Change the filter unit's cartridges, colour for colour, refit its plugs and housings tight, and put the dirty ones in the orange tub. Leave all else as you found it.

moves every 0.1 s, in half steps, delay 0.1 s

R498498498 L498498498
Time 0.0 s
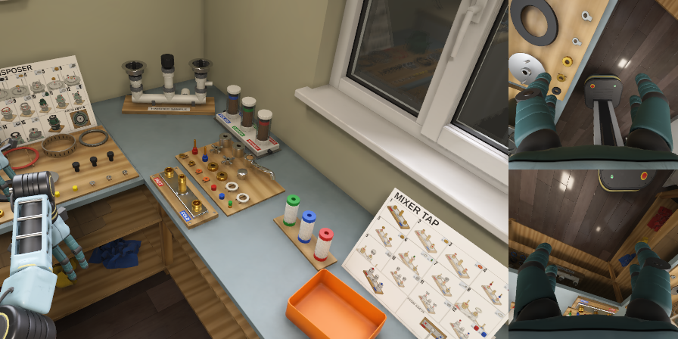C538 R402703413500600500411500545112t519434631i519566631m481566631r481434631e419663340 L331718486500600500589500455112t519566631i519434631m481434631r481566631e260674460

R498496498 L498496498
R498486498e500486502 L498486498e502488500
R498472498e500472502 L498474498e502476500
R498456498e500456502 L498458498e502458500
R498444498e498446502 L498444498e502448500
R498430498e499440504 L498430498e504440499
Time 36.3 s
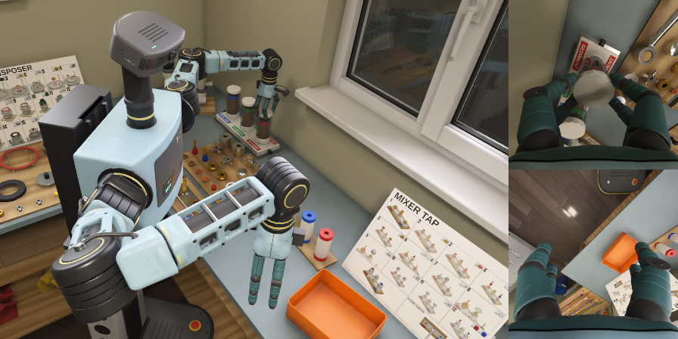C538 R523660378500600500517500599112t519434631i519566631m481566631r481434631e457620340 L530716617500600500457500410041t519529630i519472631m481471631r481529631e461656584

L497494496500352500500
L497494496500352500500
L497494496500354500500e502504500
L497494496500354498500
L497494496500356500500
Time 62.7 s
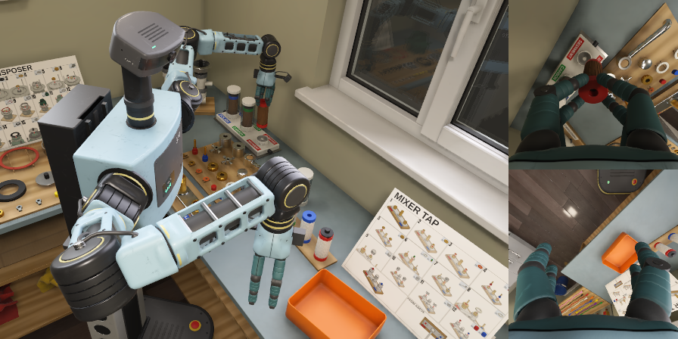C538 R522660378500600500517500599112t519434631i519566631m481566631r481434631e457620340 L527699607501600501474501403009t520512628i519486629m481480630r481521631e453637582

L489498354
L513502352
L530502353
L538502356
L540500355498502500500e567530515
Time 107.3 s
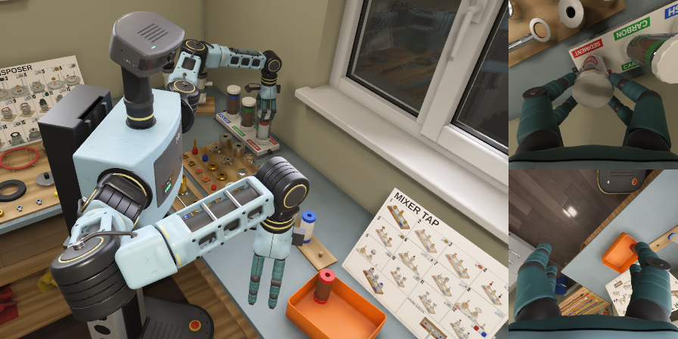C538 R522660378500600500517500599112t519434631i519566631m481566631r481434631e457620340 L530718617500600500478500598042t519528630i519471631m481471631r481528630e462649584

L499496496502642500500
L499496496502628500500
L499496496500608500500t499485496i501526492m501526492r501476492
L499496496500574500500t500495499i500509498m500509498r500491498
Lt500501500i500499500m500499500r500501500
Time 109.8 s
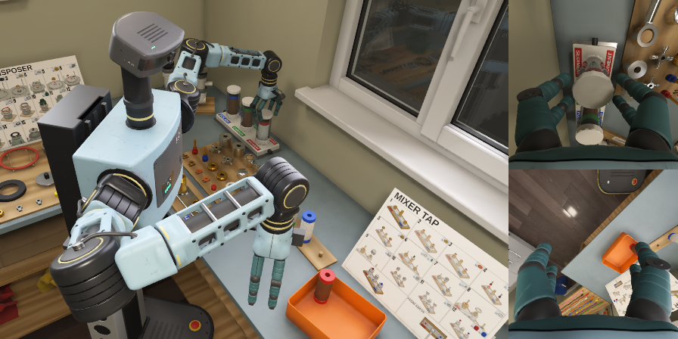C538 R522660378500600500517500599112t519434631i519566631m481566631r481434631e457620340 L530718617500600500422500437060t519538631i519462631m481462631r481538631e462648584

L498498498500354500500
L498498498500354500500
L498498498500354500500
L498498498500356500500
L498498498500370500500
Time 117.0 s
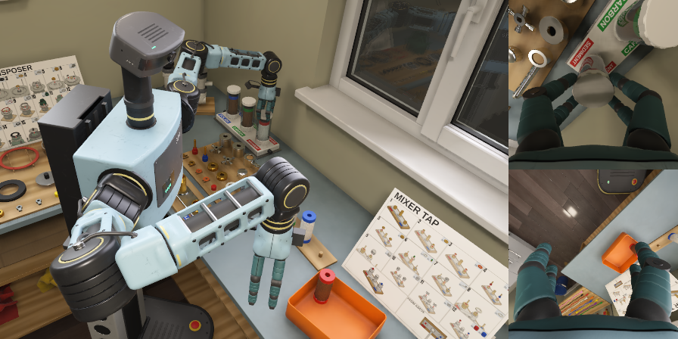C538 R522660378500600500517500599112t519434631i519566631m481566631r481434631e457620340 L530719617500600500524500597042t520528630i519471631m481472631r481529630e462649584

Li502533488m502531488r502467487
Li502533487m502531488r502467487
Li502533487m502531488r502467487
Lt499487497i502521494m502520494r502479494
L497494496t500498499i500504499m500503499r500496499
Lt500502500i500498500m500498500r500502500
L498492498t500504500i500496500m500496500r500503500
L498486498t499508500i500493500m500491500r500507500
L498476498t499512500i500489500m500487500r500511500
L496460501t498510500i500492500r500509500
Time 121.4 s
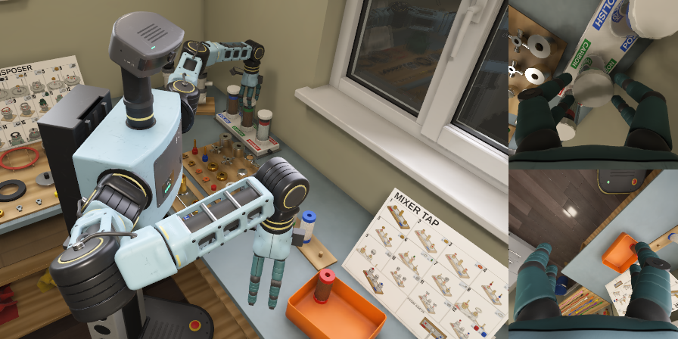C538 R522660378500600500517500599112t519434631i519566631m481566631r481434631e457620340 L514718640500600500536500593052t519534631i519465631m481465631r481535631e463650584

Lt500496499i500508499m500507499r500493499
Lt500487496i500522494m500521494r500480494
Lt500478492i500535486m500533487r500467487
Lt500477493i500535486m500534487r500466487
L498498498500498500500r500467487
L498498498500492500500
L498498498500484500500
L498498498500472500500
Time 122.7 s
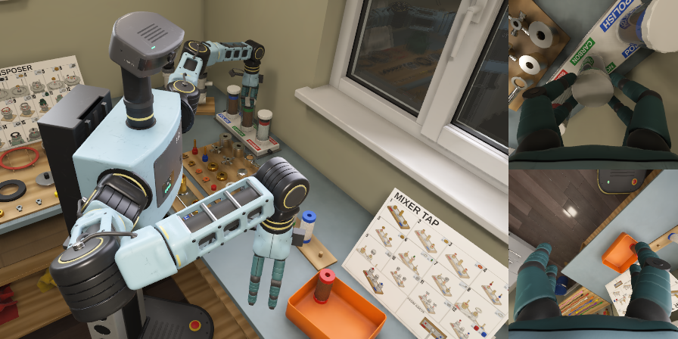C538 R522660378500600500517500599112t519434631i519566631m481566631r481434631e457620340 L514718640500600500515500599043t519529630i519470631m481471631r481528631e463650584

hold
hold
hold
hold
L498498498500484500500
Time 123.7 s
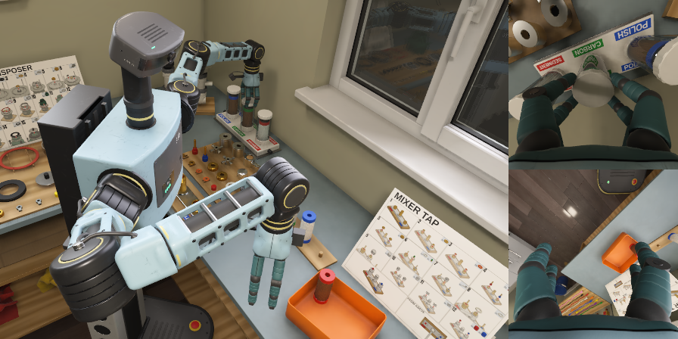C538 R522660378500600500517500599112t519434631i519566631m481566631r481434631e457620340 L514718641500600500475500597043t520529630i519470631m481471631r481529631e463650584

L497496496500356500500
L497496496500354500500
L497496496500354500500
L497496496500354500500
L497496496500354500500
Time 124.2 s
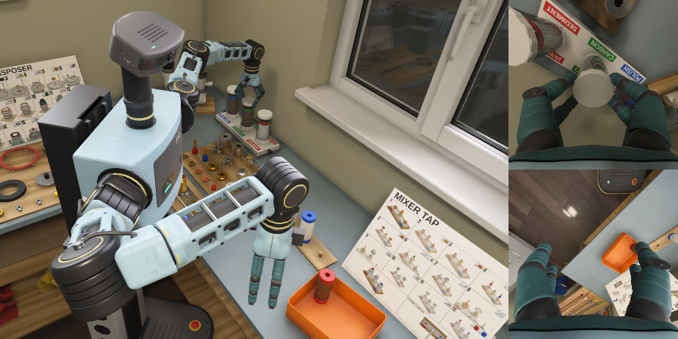C538 R522660378500600500517500599112t519434631i519566631m481566631r481434631e457620340 L514718641500600500406500534043t520529630i519470631m481471631r481529631e463650584

L499496496500354500500
L499496496500352500500
L499496496500352500500
L499496496500354500500
L499496496500354500500e498506500
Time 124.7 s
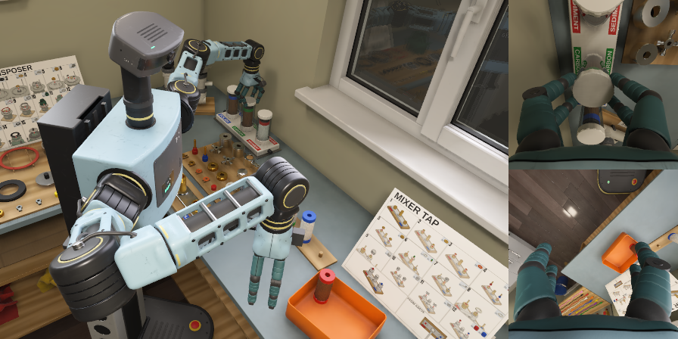C538 R522660378500600500517500599112t519434631i519566631m481566631r481434631e457620340 L513718641500600500427500432043t520529630i519470631m481471631r481529631e463649584

L499496496500354498500
L500496498500354498500
L502496498500354500500
L502496498500354500500
L502496498500354500500t499479493i501534486m501532487r501468487
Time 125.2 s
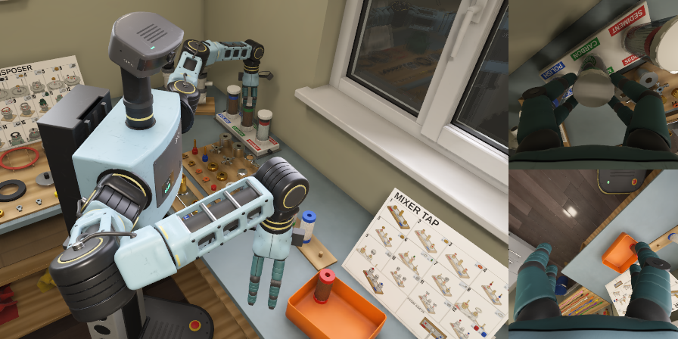C538 R522660378500600500517500599112t519434631i519566631m481566631r481434631e457620340 L513718640500600500516500401043t520529630i519470631m481471631r481529631e463649584

L500496498500354500500
L500496498500354500500i501534486m501532487r501468487
L500496500502352500500i501534486m501532487r501468487
L500496500502352500500i501534486m501532487r501468487
L500496500502356498500i501534486m501532487r501468487
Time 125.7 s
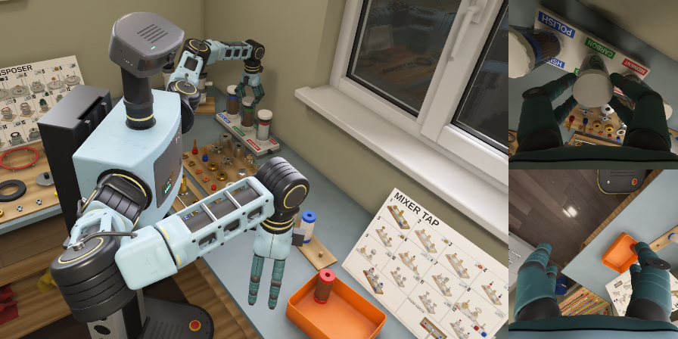C538 R522660378500600500517500599112t519434631i519566631m481566631r481434631e458620340 L514718640499600500587500451043t519529630i519470631m481471631r481529631e464648584

L500496500500370498500i501535486m501532487r501468487
L498496500500392498500t499484496i501527491m501525492r501475492
L498496500500426500500t500494499i500509498m500509498r500491498
Lt500501500i500499500m500499500r500501500
L498498498502502500500t500503500i500497500m500497500r500503500
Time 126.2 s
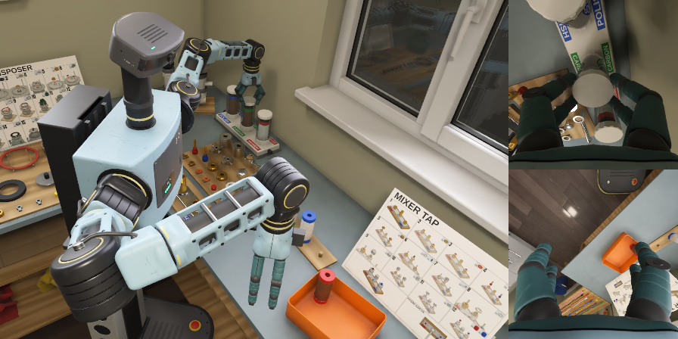C538 R522660378500600500517500599112t519434631i519566631m481566631r481434631e458620340 L514718640500600500594500534045t519530630i519469631m481470631r481529631e464648584

L498498498502538500500t500505500i500496500m500496500r500505500
L498498498500580500500t500508500i500493500m500493500r500508500
L498498498500612500500r500507500
L498498498500632500500t499504500i500497500m500496500
L498498498500640500500t499501501r500502500
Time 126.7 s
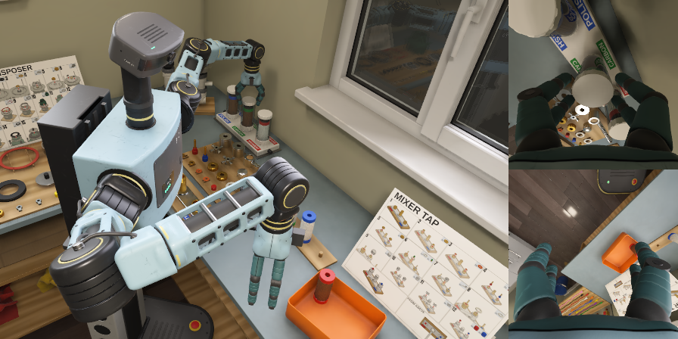C538 R522660378500600500517500599112t519434631i519566631m481566631r481434631e457620340 L514718640500600500600500495060t520538630i519462631m481463631r481537631e464648584

L498498498500644500500
L498498498500646500500e496510501
L498498498500646500500
L498498498500646500500
L498498498500646500500
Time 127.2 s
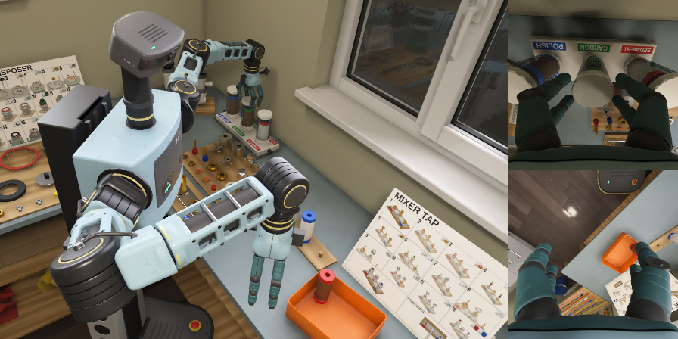C538 R522660378500600500517500599112t519434631i519566631m481566631r481434631e457620340 L514718640500600500552500415061t519538631i519462631m481462631r481538631e463649584

L498498498500646500500
L498498498500646500500
L498498498500646500500
L498498498500646500500
L498498498500646500500
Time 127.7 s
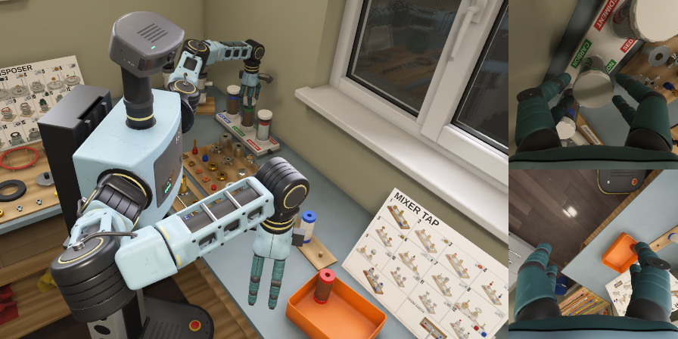C538 R522660378500600500517500599112t519434631i519566631m481566631r481434631e457620340 L514718640500600500457500410061t519538631i519462631m481462631r481538631e463649584

L498498498500646500500
L498498498500646500500
L498498498500644500500
L498498498500644500500
L498498498500646500500
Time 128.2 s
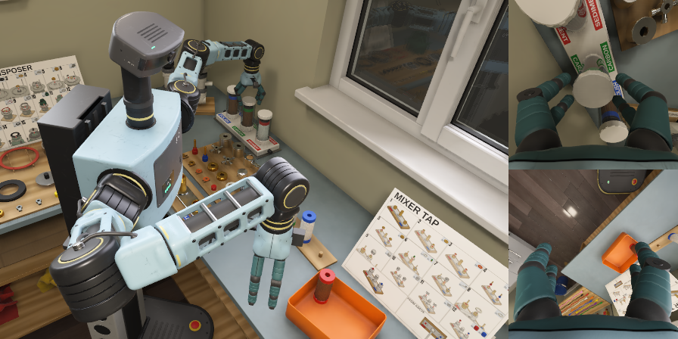C538 R522660378500600500517500599112t519434631i519566631m481566631r481434631e457620340 L514718640500600500401500486061t519538631i519462631m481462631r481538631e463649584

L498498498500646500500
L498498498500646500500
L498498498500642500500e500506500
L498498498502628500500
L498498498502608500500t500494500i500506500m500506500r500494500
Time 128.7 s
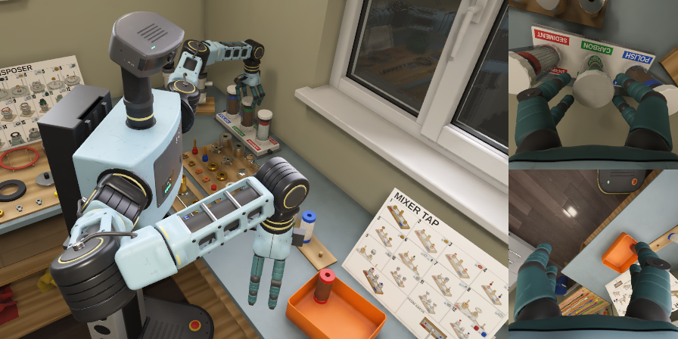C538 R522660378500600500517500599112t519434631i519566631m481566631r481434631e457620340 L514718640500600500434500575061t519538631i519462631m481462631r481538631e463649584

L498498498502572500500t500488500i500512500m500512500r500488500
Lt500488500i500512500m500512500r500488500
L498498498500514500500i500508500m500507500r500492500
Lt500493498i500512498m500511498r500488498
L500498498t500484495i500525492m500525492r500475492
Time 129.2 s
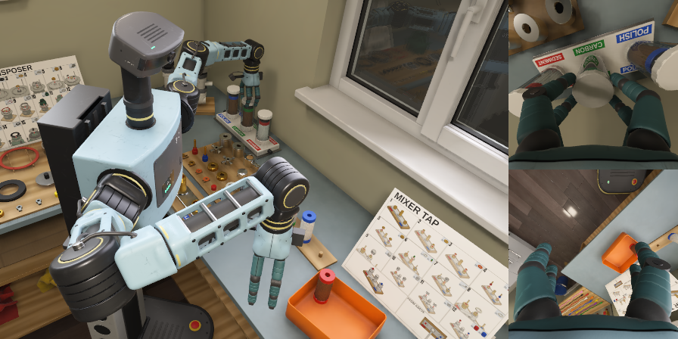C538 R522660378500600500517500599112t519434631i519566631m481566631r481434631e457620340 L514718640500600500467500595046t519530632i519469631m481469631r481531631e462650584

Lt500477492i500535486m500535486r500465486
hold
hold
L498496498500484500500t499479493r500467487
L498496498500462500500
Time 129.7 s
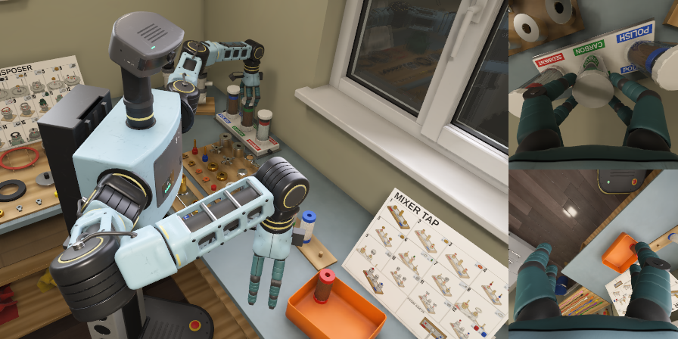C538 R522660378500600500517500599112t519434631i519566631m481566631r481434631e457620340 L514718640500600500468500595042t519529631i519470631m481471631r481529631e463650584

L498496498500426500500
L500496498500394500500
L500496498500370500500
L500496498500360500500
L500496498500354500500
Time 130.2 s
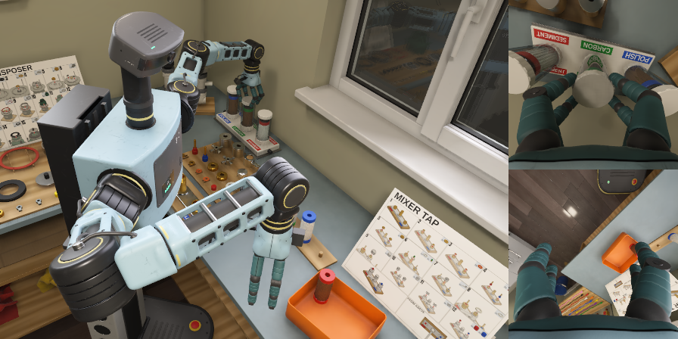C538 R522660378500600500517500599112t519434631i519566631m481566631r481434631e457620340 L514718640500600500420500561043t519529631i519470631m481471631r481529631e463650584

L500496498500354500500e500502500
L500496498500354500500
L498496498500354500500
L498496498500354500500
L500494498500354500500
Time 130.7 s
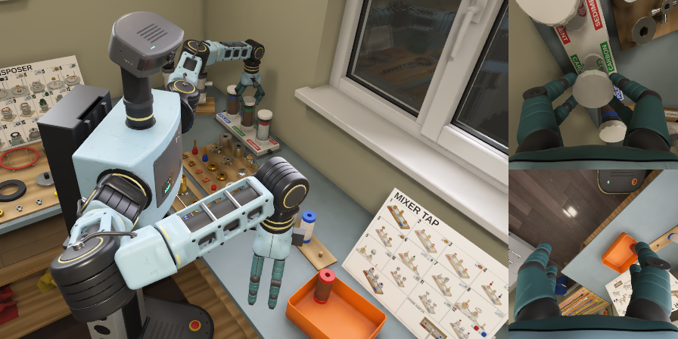C538 R522660378500600500517500599112t519434631i519566631m481566631r481434631e458620340 L514718640500600500406500467042t519529631i519471631m481471631r481529631e463649584

L500494498500352498500
L500496498500352498500
L499496496500354498500
L500496498500354500500
L500494498500354500500
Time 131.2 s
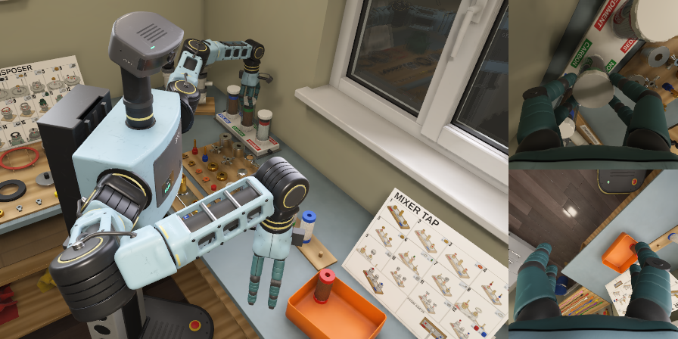C538 R522660378500600500517500599112t519434631i519566631m481566631r481434631e458620340 L514718640500600500477500403042t519529630i519471631m481471631r481529631e463649584

L500494498500354500500e500504500
L500496498500354498500
L500496498500354498500
L500494498500354498500
L500494498500352500500
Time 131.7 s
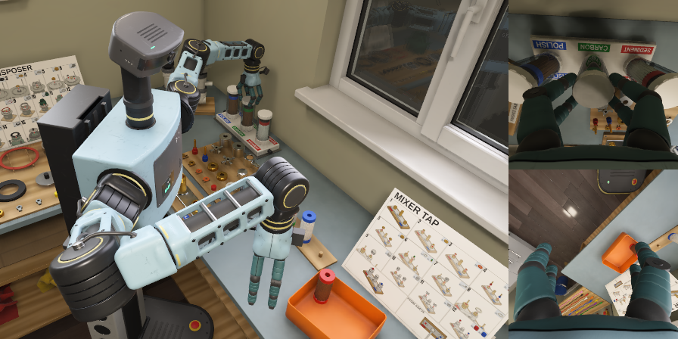C538 R522660378500600500517500599112t519434631i519566631m481566631r481434631e458620340 L514718640500600500569500427042t519529630i519471631m481471631r481529631e463649584

L500494498500352500500
L500496498500356500500
L500496498502370500500
L498496498502392500500t499484496i501526492m501526492r501474492
L498496498502426500500t500495499i500509498m500509498r500491498
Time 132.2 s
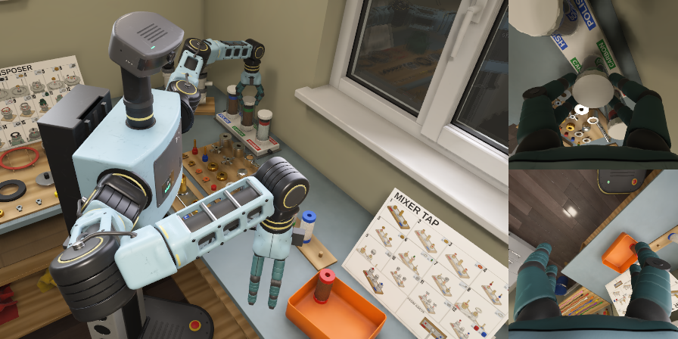C538 R522660378500600500517500599112t519434631i519566631m481566631r481434631e457620340 L514717640500600500599500514042t519529630i519470631m481471631r481529631e464648584

Lt500501500i500499500m500499500r500501500
L498496498500502500500t500503500i500497500m500497500r500503500
L498496498500538500500t500505500i500496500m500496500r500505500
L498496498500580500500t500508500i500493500m500493500r500508500
L498498498500612500500t499507500
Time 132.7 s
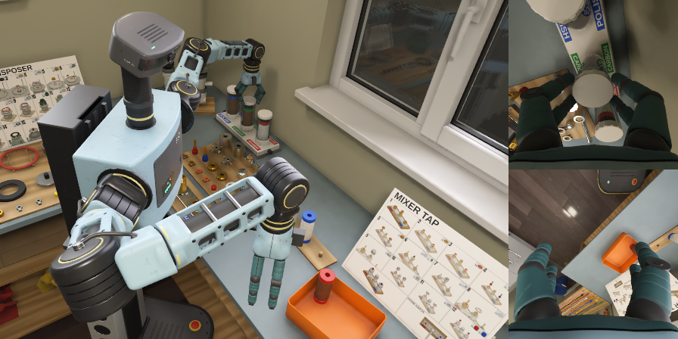C538 R522660378500600500517500599112t519434631i519566631m481566631r481434631e457620340 L514717640500600500597500526051t519533631i519466631m481467631r481533631e464648584

L498498498500634500500t499504500i500496500m500496500r500504500
L498498498500642500500i500499500
L498498498500646500500
L498498498500646498500e498508502
L498498498500646498500
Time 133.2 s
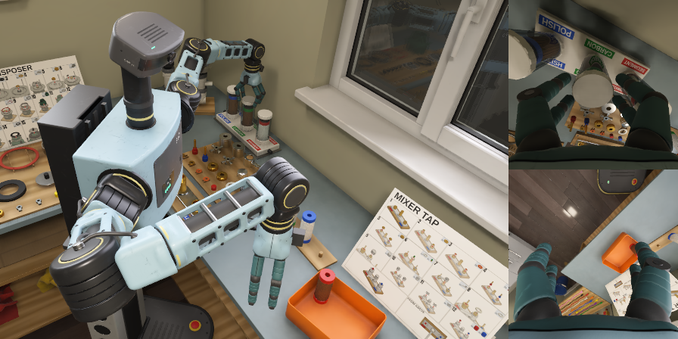C538 R522660378500600500517500599112t519434631i519566631m481566631r481434631e457620340 L514717640499600500580501441061t518538631i519462631m481462631r481538631e464648584

L498498498500646500500
L498498498500646500500
L498498498500648500500
L498498498500648500500
L498498498500648500500
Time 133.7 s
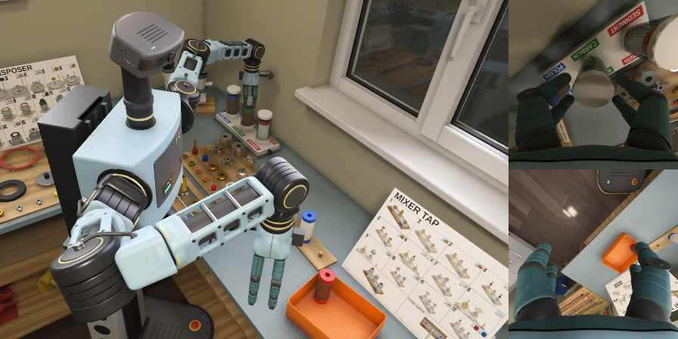C538 R522660378500600500517500599112t519434631i519566631m481566631r481434631e457620340 L514717640500600500494500400061t518538631i519462631m481462631r481538631e463649584

L498498498500646500500
L498498498500646500500
L498498498500646500500
L498498498500648500500
L498498498500648500500
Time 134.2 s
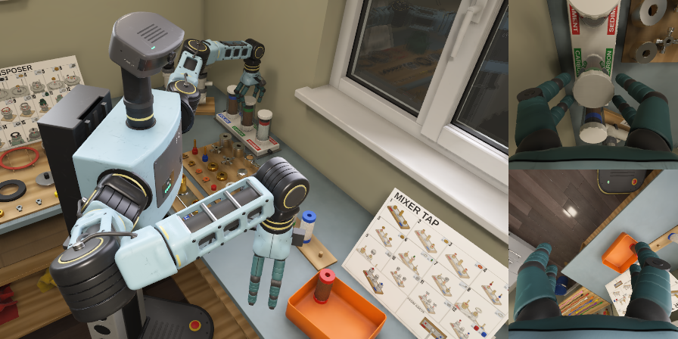C538 R522660378500600500517500599112t519434631i519566631m481566631r481434631e457620340 L514717640500600500413500451061t518538631i519462631m481462631r481538631e463649584

L498498498500648500500
L498498498500646500500e498508500
L498498498500646500500
L498498498500646500500
L498498498500644500500
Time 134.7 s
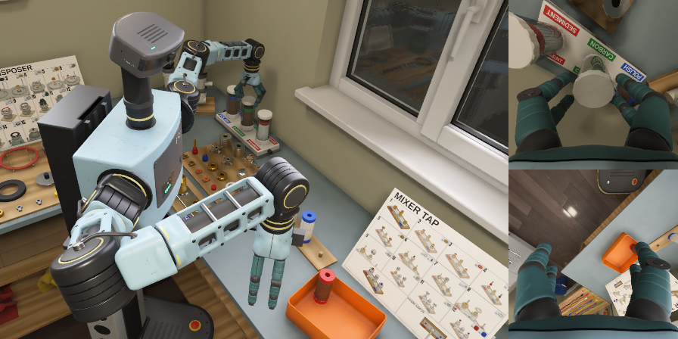C538 R522660378500600500517500599112t519434631i519566631m481566631r481434631e457620340 L514717640500600500412500547061t518538631i519462631m481462631r481538631e463650584

L498498498500630500500
L498498498500608500500t500494500i500506500m500506500r500494500
L498498498502572500500t500488500i500512500m500512500r500488500
Lt500488500i500512500m500512500r500488500
Li500508500m500507500r500492500
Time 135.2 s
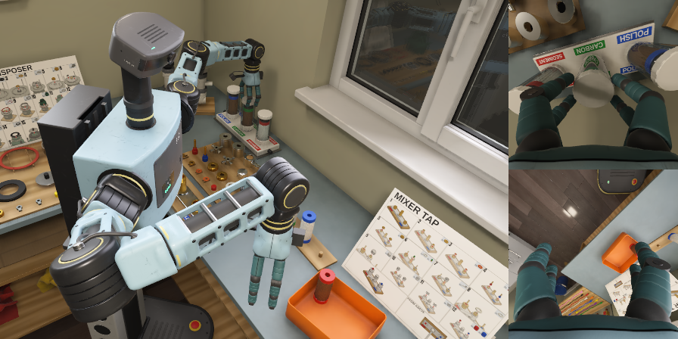C538 R522660378500600500517500599112t519434631i519566631m481566631r481434631e457620340 L514717640500600500468500595047t518531631i519468631m481469631r481532631e463650584

Lt500494499i500512498m500511498r500488498
L500498498500500500500t500485495i500526492m500525492r500475492
Lt500478492i500536486m500535486r500465486
hold
Li500534486m500533487r500467487
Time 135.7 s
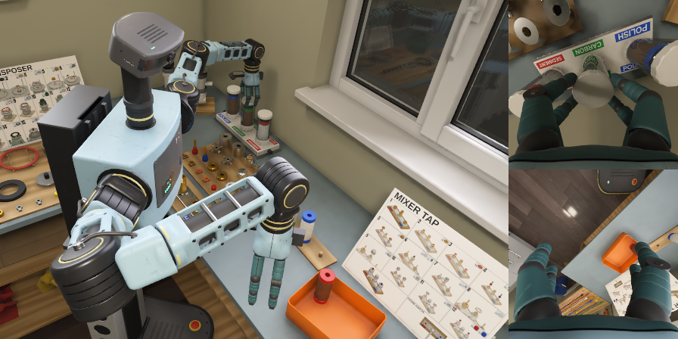C538 R522660378500600500517500599112t519434631i519566631m481566631r481434631e458620340 L514717640500600500471500596042t519529630i519471631m481471631r481529631e463650584

L498496498500496500500
L498496498500484500500t499480494
L498496498500462500500
L498496498500426500500
L498496498500394500500
L498496498500370500500
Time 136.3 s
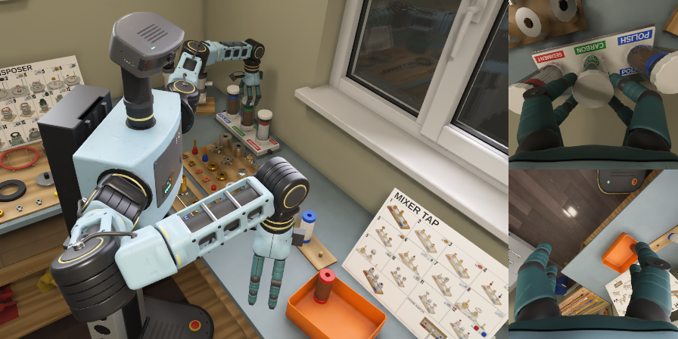C538 R522660378500600500517500599112t519434631i519566631m481566631r481434631e457620340 L514717640500600500456500590042t519529630i519471631m481471631r481529631e463650584

L499496496500358500500
L499496496500354500500
L500496498500352500500e500504500
L500496498500352500500
L500496498500352500500
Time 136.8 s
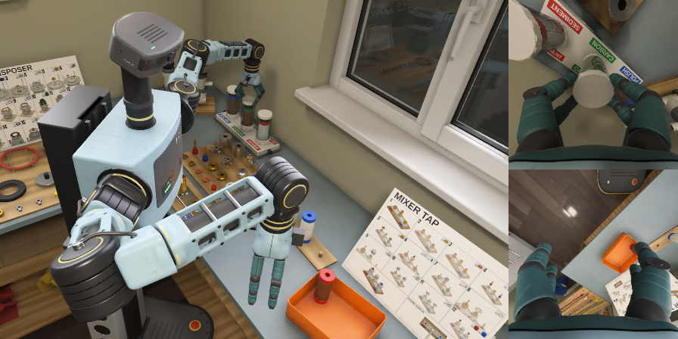C538 R522660378500600500517500599112t519434631i519566631m481566631r481434631e457620340 L514717640500600500402500518042t519529630i519471631m481471631r481529631e463649584

L500496498500354500500
L500496498500354500500
L500496498500352498500
L500496498500352498500
L500496498500352498500
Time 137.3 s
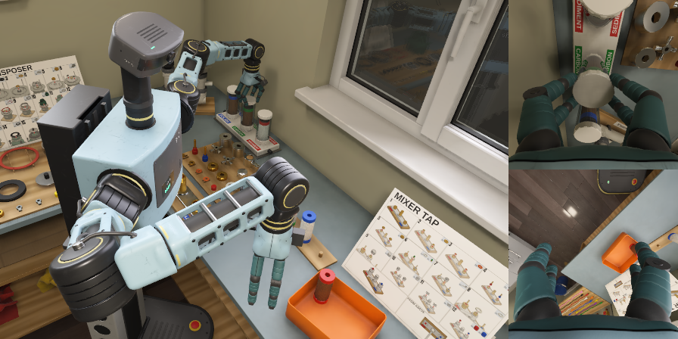C538 R522660378500600500517500599112t519434631i519566631m481566631r481434631e458620340 L514717640500600500424500435042t519529630i519471631m481471631r481529631e463649584

L500496498500352500500
L500496498500352500500
L500496498500352500500
L500496498500352500500
L500496498500352500500
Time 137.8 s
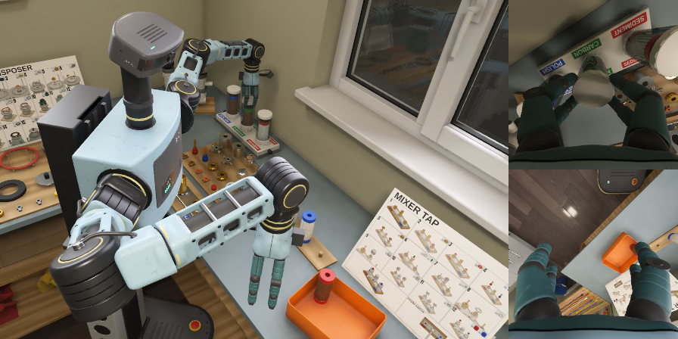C538 R522660378500600500517500599112t519434631i519566631m481566631r481434631e458620340 L514717640500600500525500403042t519529630i519471631m481471631r481529631e463648584

L500496498502352500500e496504501
L500496498502354500500
L500496498502354498500
L498496498500356498500
L498496498500370500500
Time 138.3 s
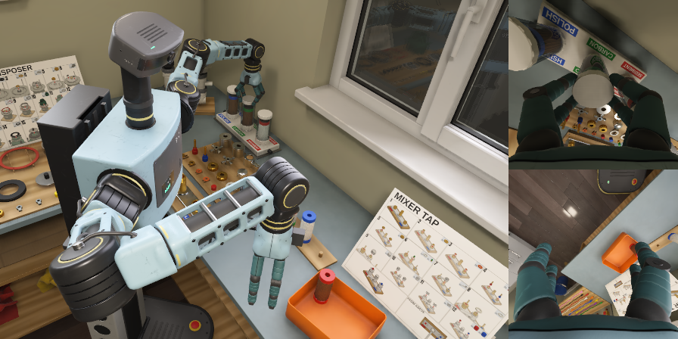C538 R522660378500600500517500599112t519434631i519566631m481566631r481434631e458620340 L514717640500600500595500468042t519529630i519471631m481471631r481529631e463648584

L500496498500390500500t500485496i501526492m501526492r501475492
L500496498500424500500t500495499i500509498m500509498r500491498
Lt500501500i500499500m500499500r500501500
L498496498500502500500t500503500i500497500m500497500r500503500
L498496498502540500500t500505500i500496500m500496500r500505500
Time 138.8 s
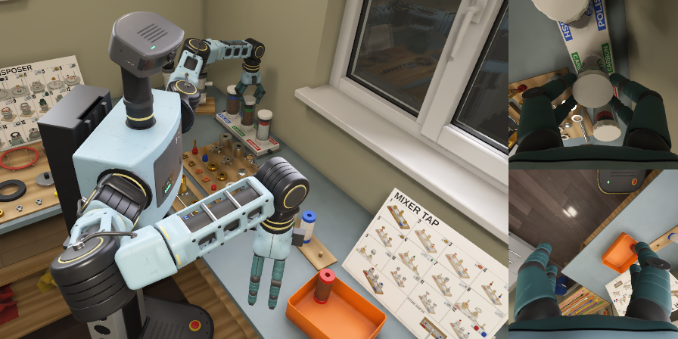C538 R522660378500600500517500599112t519434631i519566631m481566631r481434631e457620340 L514717640500600500593500536045t519530630i519469631m481470631r481530631e463648584

L498496498502582500500t499508500i500493500m500493500r500508500
L498498498500614500500t499507501i500494500m500492500
L498498498500634500500t500504501i500496500m500495500r500504500
L498498498500644500500i500499500m500498500
L498498498500648500500
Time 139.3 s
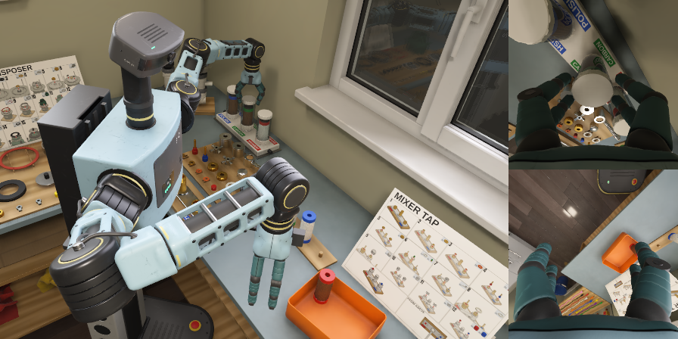C538 R522660378500600500517500599112t519434631i519566631m481566631r481434631e457620340 L514717640500600500600500494060t518538631i519462631m481462631r481537631e463648584

L498498498500650500500
L498498498500650500500
L498498498500648500500
L498498498500648500500
L498498498500648500500
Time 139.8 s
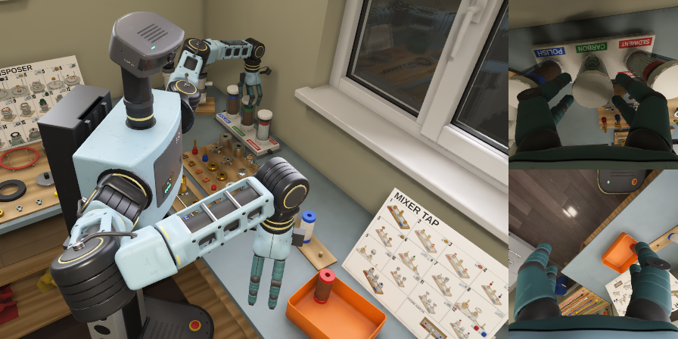C538 R522660378500600500517500599112t519434631i519566631m481566631r481434631e457620340 L514717640500600500540500408061t519538631i519462631m481461631r481538631e463648584

L498498498500650500500
L498498498500650500500e498506500
L496498499500650500500
L496498499500648500500
L498498498500648500500
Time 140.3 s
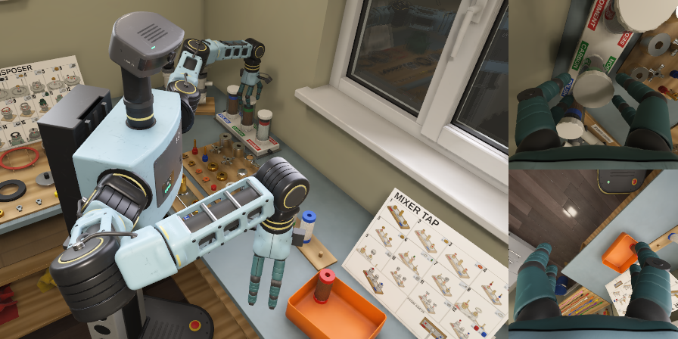C538 R522660378500600500517500599112t519434631i519566631m481566631r481434631e457620340 L514717640500600500443500418061t519538631i519462631m481461631r481538631e463649584

L498498498500648500500
L498498498500650500500
L498498498500650500500
L498498498500650500500
L498498498500650500500
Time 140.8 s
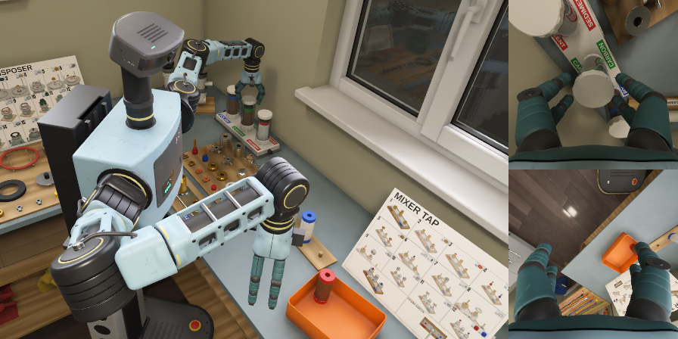C538 R522660378500600500517500599112t519434631i519566631m481566631r481434631e457620340 L514717640500600500400500505061t519538631i519462631m481461631r481538631e463649584

L498498498500648500500
L498498498500646500500e500506500
L498498498500632500500
L498498498502610500500t500494500i500506500m500506500r500494500
L498498498502572500500t500488500i500512500m500512500r500488500
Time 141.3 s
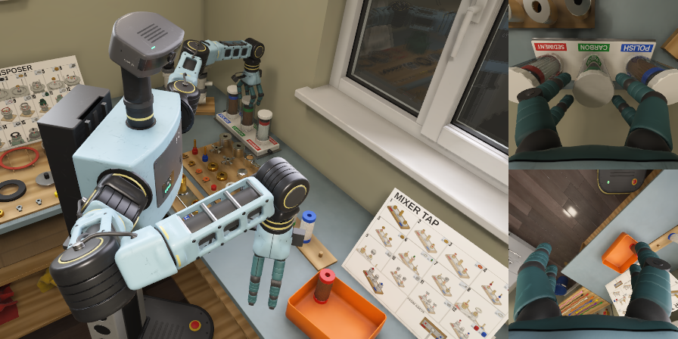C538 R522660378500600500517500599112t519434631i519566631m481566631r481434631e457620340 L514717640500600500449500586061t519538631i519462631m481461631r481538631e463650584

Lt500488500i500512500m500512500r500488500
L498498498500514500500i500508500m500508500r500493500
Lt500493498i500512497m500512497r500488497
Lt500484495i500526492m500525492r500474492
Lt499477492i500535486m500535486r500465486
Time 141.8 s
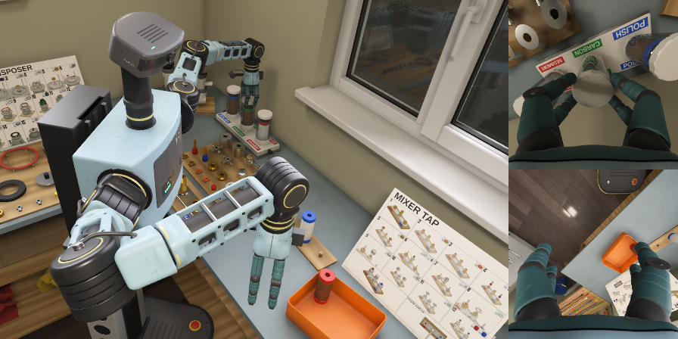C538 R522660378500600500517500599112t519434631i519566631m481566631r481434631e457620340 L514717640500600500479500598045t519530632i519469632m481469631r481531631e462650584

hold
Lt499479493m500533487
L500496498500498500500
L500496498500484500500
L500496498500464500500
L499496496500428500500
L499496496500394500500
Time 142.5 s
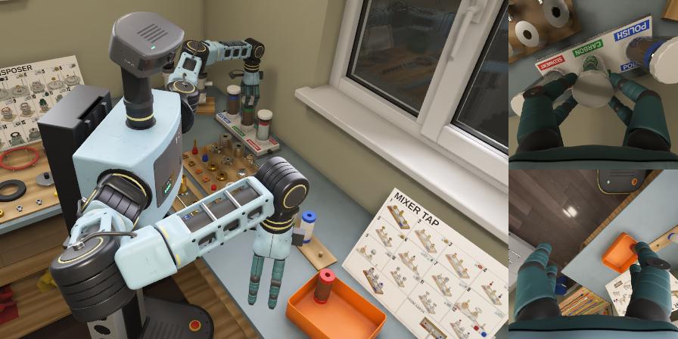C538 R522660378500600500517500599112t519434631i519566631m481566631r481434631e457620340 L514717641500600500472500596041t519528630i519471631m481471631r481528631e463650584

L500496498500370500500
L500494498500358500500
L500494498500354500500
L500494498500352500500e498506500
L500494498500352500500
